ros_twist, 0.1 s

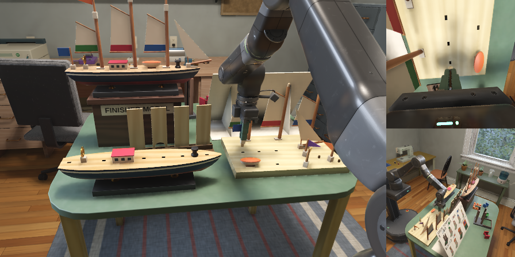R 679 -36 93, 0 0 -100, -100 9 0, 5. Base. Camera -97 303 524, 88 -18 -44, -19 -98 2

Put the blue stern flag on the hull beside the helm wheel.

twist: {linear: {x: -0.026, y: 0.203, z: 0.078}, angular: {x: 0.00, y: 0.00, z: 0.00}}
gripper: {position: 0.000}
cmd_vel: {linear: {x: 0.000, y: 0.000}, angular: {z: 0.00}}
